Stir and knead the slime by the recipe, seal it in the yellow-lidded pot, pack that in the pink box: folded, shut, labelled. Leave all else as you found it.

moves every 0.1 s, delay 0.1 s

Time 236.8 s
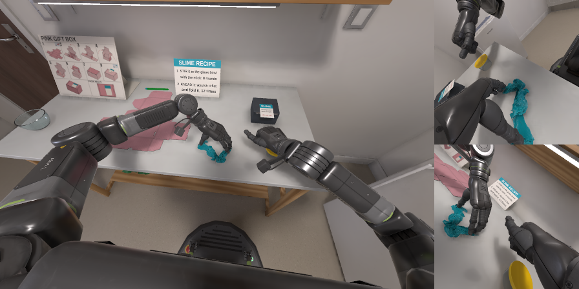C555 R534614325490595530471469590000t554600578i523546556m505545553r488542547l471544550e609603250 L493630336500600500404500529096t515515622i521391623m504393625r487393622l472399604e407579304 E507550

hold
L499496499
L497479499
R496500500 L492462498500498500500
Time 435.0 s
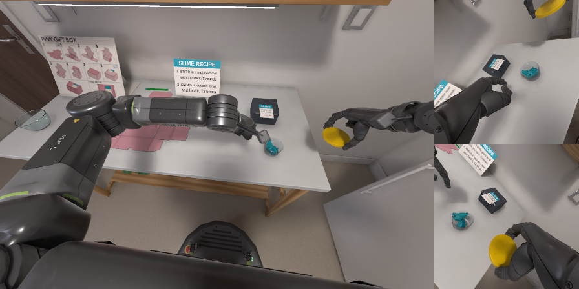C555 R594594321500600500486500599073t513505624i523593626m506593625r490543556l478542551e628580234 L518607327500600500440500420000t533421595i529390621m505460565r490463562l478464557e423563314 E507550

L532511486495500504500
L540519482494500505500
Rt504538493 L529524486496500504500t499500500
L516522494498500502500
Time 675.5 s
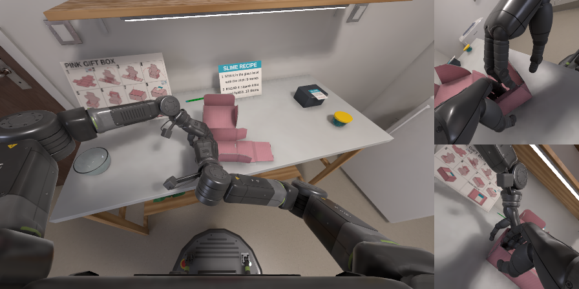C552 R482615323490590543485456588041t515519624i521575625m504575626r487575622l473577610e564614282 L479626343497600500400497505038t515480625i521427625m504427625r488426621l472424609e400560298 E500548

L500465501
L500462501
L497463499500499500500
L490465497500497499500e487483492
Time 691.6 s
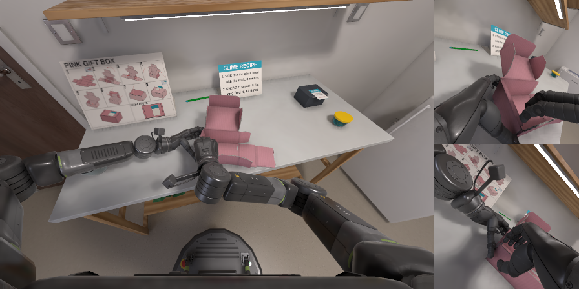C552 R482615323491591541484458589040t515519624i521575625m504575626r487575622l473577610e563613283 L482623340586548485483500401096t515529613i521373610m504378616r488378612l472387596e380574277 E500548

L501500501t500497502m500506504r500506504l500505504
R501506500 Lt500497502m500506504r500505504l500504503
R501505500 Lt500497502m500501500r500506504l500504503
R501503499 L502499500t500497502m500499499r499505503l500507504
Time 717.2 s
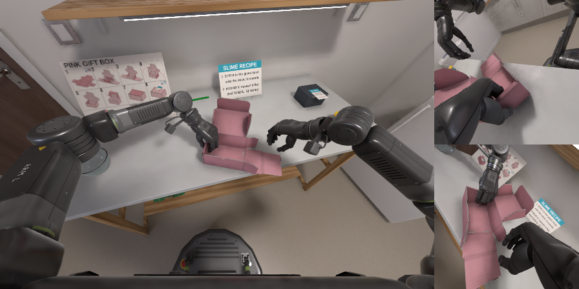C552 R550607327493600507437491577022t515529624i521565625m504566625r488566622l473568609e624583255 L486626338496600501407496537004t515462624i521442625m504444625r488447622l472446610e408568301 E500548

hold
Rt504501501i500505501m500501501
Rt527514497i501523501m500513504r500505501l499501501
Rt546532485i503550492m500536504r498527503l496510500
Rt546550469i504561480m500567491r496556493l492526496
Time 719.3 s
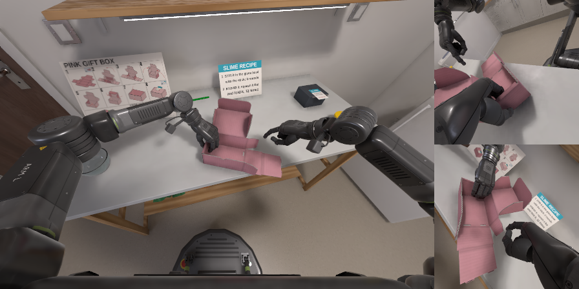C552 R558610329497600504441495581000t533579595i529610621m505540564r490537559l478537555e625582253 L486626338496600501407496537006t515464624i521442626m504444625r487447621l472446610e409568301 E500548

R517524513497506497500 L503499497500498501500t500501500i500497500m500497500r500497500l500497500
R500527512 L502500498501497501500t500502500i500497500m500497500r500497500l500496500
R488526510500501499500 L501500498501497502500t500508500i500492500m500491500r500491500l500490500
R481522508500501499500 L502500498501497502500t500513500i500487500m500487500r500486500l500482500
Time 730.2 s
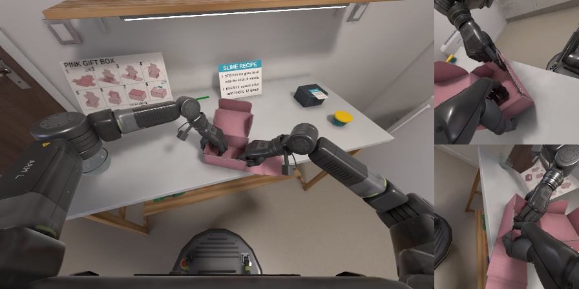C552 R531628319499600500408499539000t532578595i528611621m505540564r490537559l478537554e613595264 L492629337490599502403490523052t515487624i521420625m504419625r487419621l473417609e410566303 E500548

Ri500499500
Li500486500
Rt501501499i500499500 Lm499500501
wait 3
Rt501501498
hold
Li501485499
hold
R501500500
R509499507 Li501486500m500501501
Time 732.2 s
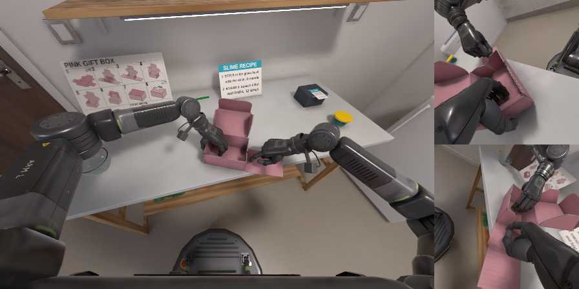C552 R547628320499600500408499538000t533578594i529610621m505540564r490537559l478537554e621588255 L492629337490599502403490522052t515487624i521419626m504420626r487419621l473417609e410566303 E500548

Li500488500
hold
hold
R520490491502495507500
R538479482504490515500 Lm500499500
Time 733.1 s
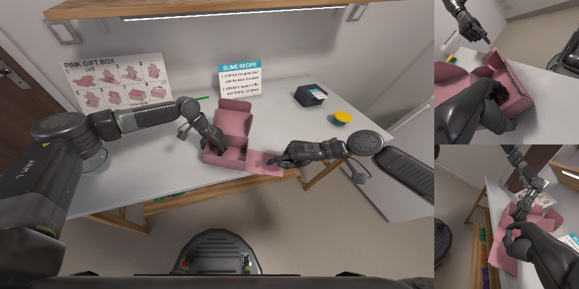C552 R560617313469595507408468522000t533578594i529610621m505540564r490537559l478537554e631575239 L491629337490599502403490522052t515487624i521419626m503420625r487419621l473417609e410566303 E500548

R499499501500499501500 Li500489500
R499500501
hold
hold
Rt499493508i498499501 Li500490500
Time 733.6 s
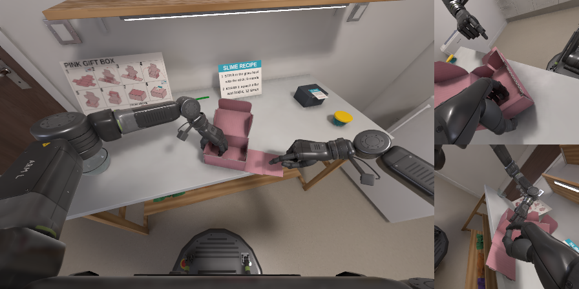C552 R560617312467594507408466521000t533578594i529610621m505540564r490537559l478537554e631575238 L492629337490599502403490522052t515487624i521419625m504420625r487419621l473417609e410566303 E500548

Rt496471525i493498502m500501503r500501501
Rt491443531i491497502m501502507r500501503l500500501
Rt485422521i492496502m501501507r500502506l501501503
Rt487441508i493497501m501501506l501500503
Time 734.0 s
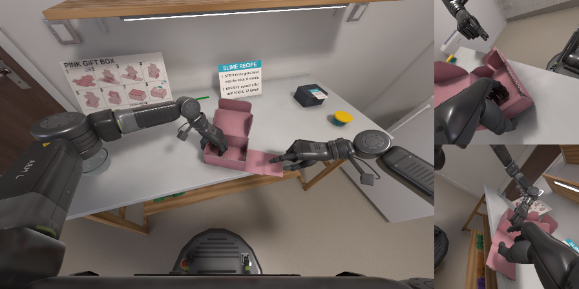C552 R560617312467594507408466521032t525528626i520607623m506542570r490538561l478537555e631575238 L492629337490599502403490522052t515487624i521419625m504420625r487419621l473417609e410566303 E500548

Rt490461498m500502504l500502504
Rt495483496i497499500
Rr500501501l500501502 Li500490501m499499501
R499501501t499503500i499497501r500501501
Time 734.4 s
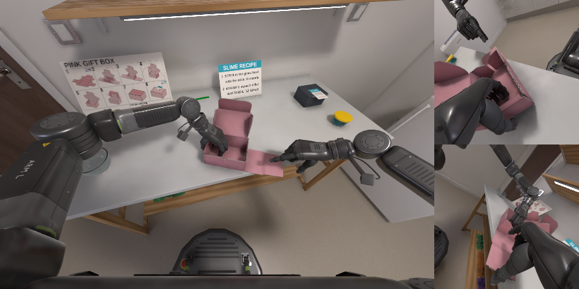C552 R560617312467594507408466521071t515489623i515605624m506544574r490540565l478539559e631575238 L492629337490599502403490522052t515487624i521419625m504420625r487419621l473417609e410566303 E500548

R499510501501500503500t500511502i500492502e500501498
R499520501501500506500t500514502i500487502r500500501
R499525501501500507500t500511501i500486499 Li500491500
R498524501501500507500t500506500i500489494 Lm500498500
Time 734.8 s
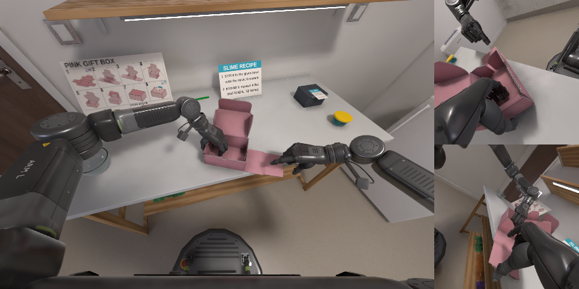C552 R559624313461592508411460520052t515501626i515592626m506544574r490540566l479539560e630578238 L492629337490599502403490522052t515487624i521419626m504420625r487419621l473417609e410566303 E500548

R499515501i500490487
Rt500488498i501489484
Rt500491499i501492491 Li501490501
Rt500510500i500497503m500500499r500500499l500500499
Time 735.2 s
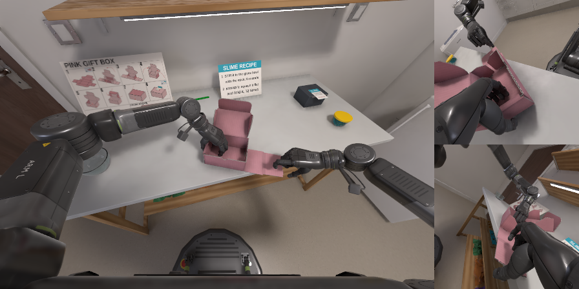C552 R559627313458590509412457520050t515496625i516578610m506544574r490540566l479539560e629581237 L492629337490599502403490522052t515487624i521419625m504420625r487419621l473417609e410566303 E500548

Rt500500499i500502501m500500501r500501500l501500500 Li501491501
Rt500504499i500499496r500501500
Rt500501497i500500493m500500501r500500501
Rt500509492i500498496
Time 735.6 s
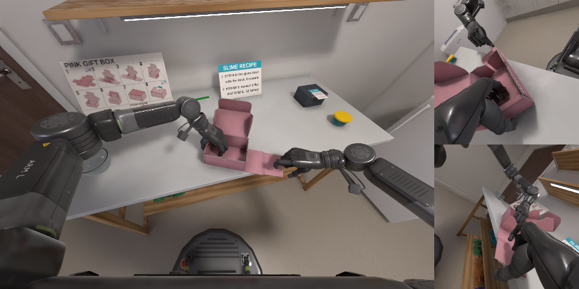C552 R559627312458590509412457520045t515501624i516577610m506544575r490541566l479539560e629581237 L492629337490599502403490522052t515487624i521420625m504419625r487419621l473417609e410566303 E500548

Rt501514484i500498499
Rt500512484
Rt500511496i501494499m500500499r500500499l500500499
Rt500512502i502487496m500500497r500500497l500500498 Li500491500
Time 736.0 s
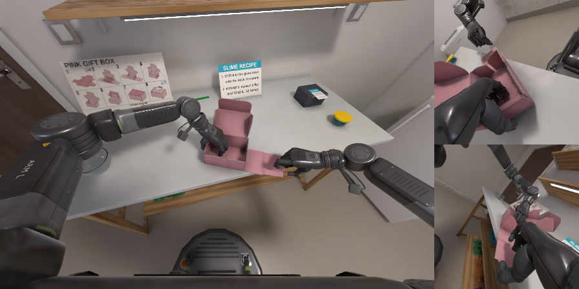C552 R559627313458590509412457520027t516517609i516574607m506544575r490540566l479539560e629581237 L492629337490599502403490522052t515487624i521420625m504419625r487419621l473417609e410566303 E500548

Rt500500498i500501500m500500499r500500499l500501500
Rm500500501r500500501l500500501
R499501501l500500501 Lm500499501
R499508501500501501500t500497499i500502501m500500501
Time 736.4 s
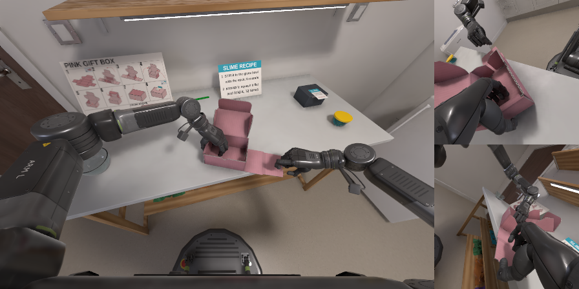C552 R559628313458590509412457520026t516518607i516575607m506544574r490540566l479539560e629581237 L492629337490599502403490522052t515487624i521419625m504419625r487419621l473417609e410566303 E500548

R498517501501501502500t500500499i500501500
R498521500501500502500 Li499491501
R497520501500500502500
R492513502 Lm501499501
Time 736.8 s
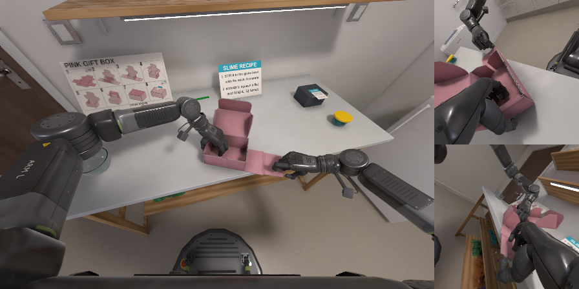C552 R558635313455589510414454520026t516518606i516576607m506544574r490540566l479539560e627587236 L492629337490599503403490522052t515487624i521420625m504420625r487419621l473417609e410566303 E500548

R486505504
R482500505
R482497505
R487489506499500496500
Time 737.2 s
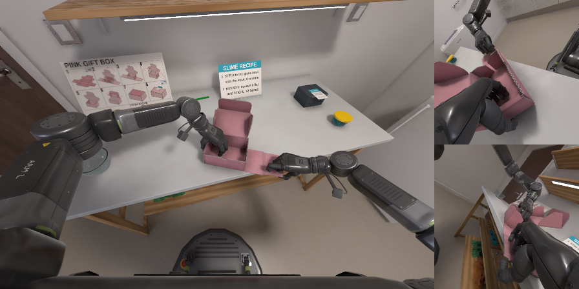C552 R552636314455589510414454520026t516518606i516576607m506544574r490540566l479539560e625591239 L492629337490599502403490522052t515487624i521420625m504420625r487419621l473417609e410566303 E500548

R493480509498500491500
R495471515498500488500t501500500
R493466519498500488500
R487463520498500490500
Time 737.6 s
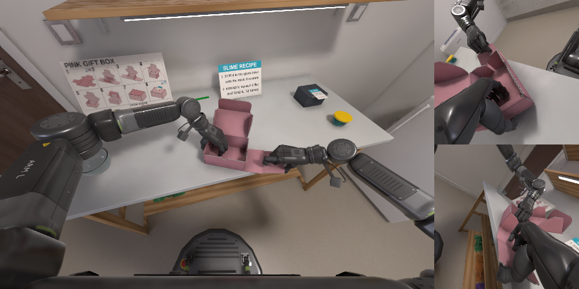C552 R550626319468595507408467521027t517518606i516576607m506544574r490540566l479539560e625586247 L492629337490599502403490522052t515487624i521420625m504420625r487419621l473417609e410566303 E500548

R484465517498500492500e493494530 Lm500499500
R489477511
Rt499501500
hold
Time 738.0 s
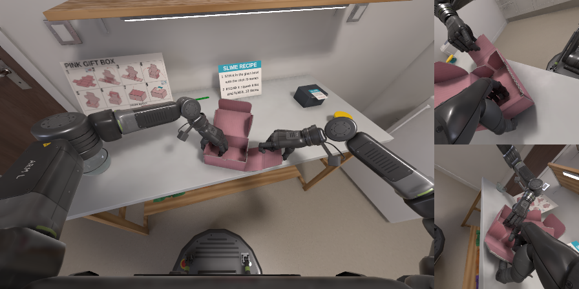C552 R546617323475597505406474522027t517518606i516576607m506544574r490540566l479539560e623585255 L492629337490599502403490522052t515487624i521420625m504419625r487419621l473417609e411567303 E500548

R500500501500500500500t499501500 Li500491500
R497497502 Lm499500500
R487486506500500501500
R475475510500500502500 Lm499500501
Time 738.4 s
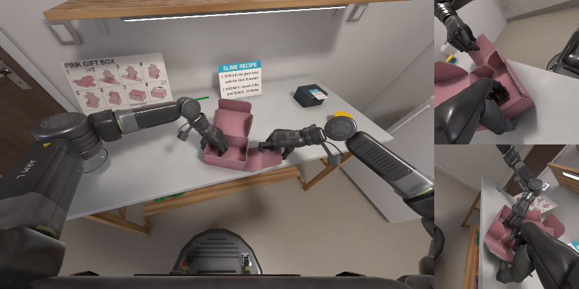C552 R544614324474596506406474522026t516518607i516576607m506544574r490540566l479539560e622585257 L492629337490599502403490522052t515487624i521420625m504420625r487419621l473417609e410567303 E500548

R466472512500500503500
R462475511501500504500
R460480510502500506500 Li501490501m500499501
R460485510502500508500t499500500
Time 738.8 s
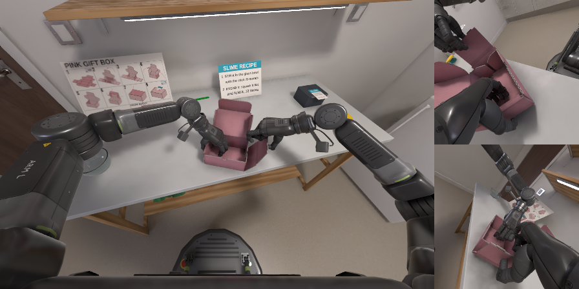C552 R530604329469595507408468521026t516518607i516576607m506544574r490540566l479539560e615588267 L492629337490599502403490523052t515487624i521420625m504420625r487419621l473417609e411567303 E500548

R463491509502500510500
R469496508502500509500
R482499505502500506500
R495500501501500502500
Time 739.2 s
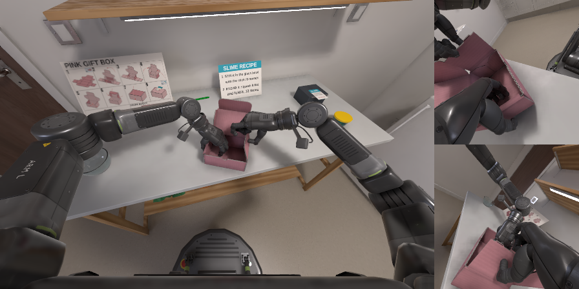C552 R517601331458590509412457520027t516518607i516576607m506544574r490540566l479539560e609593272 L492629337490599502403490522052t515487624i521420625m504419625r487419621l473417609e411566303 E500548

R516498497499500497500
R530497494498500493500e519484490
R524497495t501501499e516486491
hold
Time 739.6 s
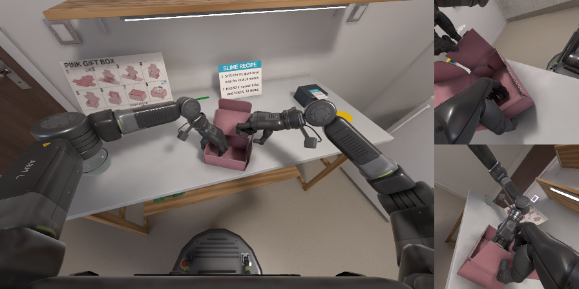C552 R525600330463593508410463521026t516518607i516576607m506544574r490540566l479539560e614589269 L492629337490599502403490522052t515487624i521420625m504420625r487419621l473417609e410566303 E500548

R500500500
hold
R502498500500500499500t501500500 Lm499500500
R517487493499500495500t501499500
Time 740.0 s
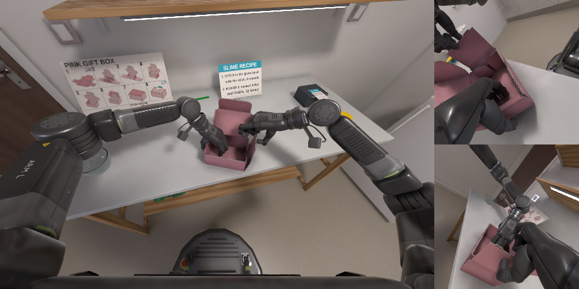C552 R526600329464593508409463521026t516519606i516576607m506544574r490540566l479539560e614588269 L492629337490599502403490522052t515487624i521420626m504419625r487419621l473417609e411566303 E500548

R534477486498500492500
R547481483498500494500t500499501
R552493483499500497500
R554503485t499500500 Li500491500
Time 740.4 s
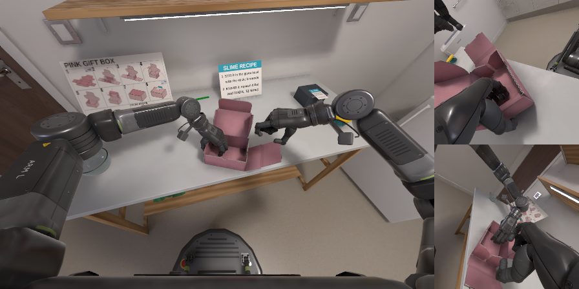C552 R541594324471595506407470522026t517518606i516576607m506544574r490540566l479539560e621581263 L492629337490599502403490522052t515487624i521419625m503420625r487419621l473417609e411566303 E500548

R555507486500500500500t499500500
R556509487
R552508488499500501500
R532505493 Li499491501
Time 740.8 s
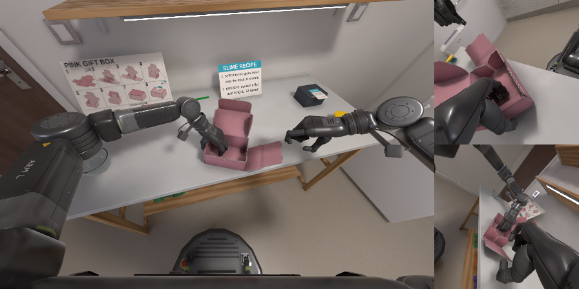C552 R566597317470595507407469522026t516518606i516576607m506544574r490540566l479539560e632568242 L492629337490599502403490522052t515487624i521420625m503420625r487419621l473417609e410566303 E500548

Lm501499501
hold
hold
hold
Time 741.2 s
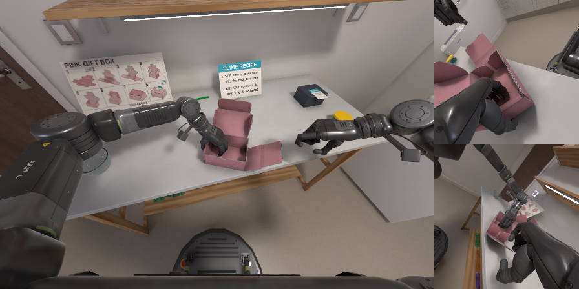C552 R569598316470595506407469522026t516518606i516576607m506544574r490540566l479539560e633567240 L492629337490599502403490522052t515487624i521420626m504420625r487419621l473417609e410566303 E500548

R500500501
Rt500500501i500501502
Rt501496508i500507510m499501511r500499505l500500501 Li500491500
Rt503486516i501518517m498512533r499501525l501498514 Lm501498500
Rt499476515i502524514m498541547r497526550l499510538
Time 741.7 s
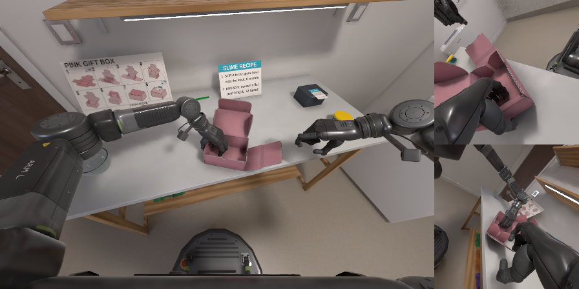C552 R569598316470595506407469522031t517516611i516580614m506543580r490539569l479539560e632567240 L492629337490599502403490522052t515487624i521420625m504420625r487419621l473417609e410566303 E500548

Rt498476509i504518507m499554539r496555550l493541547
Rt500484502i504508501m500545518r498564529l491562530 Li500491501
Rt499492499i503504500m500528503l494552507 Lm500499501
Ri501504499m500513499r501519498
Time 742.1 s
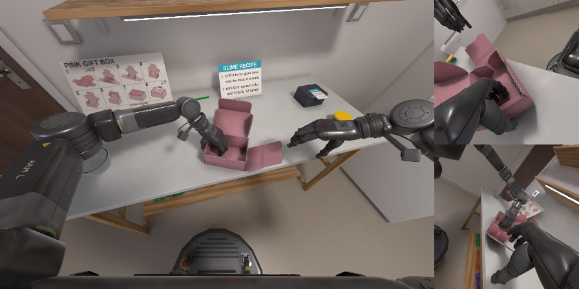C552 R569598316470595506407469522094t517490624i520602625m504596626r487595624l472586610e632567240 L492629337490599502403490522052t515487624i521420625m505420625r487419621l473417609e410566303 E500548

Rr500507499l501511495 Lm499499501
Rm500503500l500506497
Rl500506497
Rl500504498
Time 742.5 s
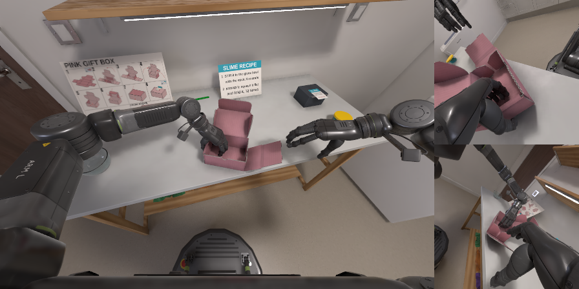C552 R569598316470595506407469522096t515488623i521603625m504606625r487607622l472601604e632567240 L492629337490599502403490522052t515487624i521420625m504420625r487419621l473417609e410566303 E500548

hold
hold
Lm499498500
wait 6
Li501490500
hold
Lm501499500
Lm501500501
hold
Lm500500501
